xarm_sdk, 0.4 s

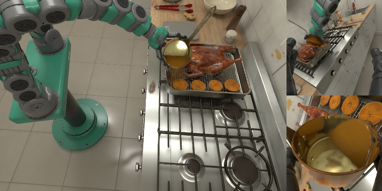R 735 -166 202, 75 -19 -63, -65 -40 -65, 122, tips 0 -70 147, 12 70 147, -12 67 147. L 384 133 316, 40 -91 -9, -85 -33 -41, 126, tips 0 75 145, 12 -74 147, -12 -74 147. Camera 502 -686 771, 9 48 -87, 99 -14 2
right.set_servo_cartesian([734.9, -166.5, 201.6, -134.0, -24.8, -82.0])
right.set_gripper_position(823)
right.move_thumb(0.0, -70.4, 146.6)
right.move_index(11.5, 70.4, 146.9)
right.move_middle(-11.5, 67.1, 146.6)
left.set_servo_cartesian([383.9, 133.4, 315.7, -102.9, -65.0, -144.3])
left.set_gripper_position(850)
left.move_thumb(0.0, 75.1, 145.4)
left.move_index(11.5, -74.1, 146.5)
left.move_middle(-11.5, -74.1, 146.5)

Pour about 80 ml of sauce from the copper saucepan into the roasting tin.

right.set_servo_cartesian([734.1, -168.5, 203.8, -132.6, -22.7, -82.6])
right.set_gripper_position(725)
right.move_thumb(0.0, -34.8, 151.3)
right.move_index(11.5, 41.4, 152.2)
right.move_middle(-11.5, 37.0, 150.0)
left.set_servo_cartesian([383.8, 133.4, 315.7, -102.9, -65.1, -144.3])
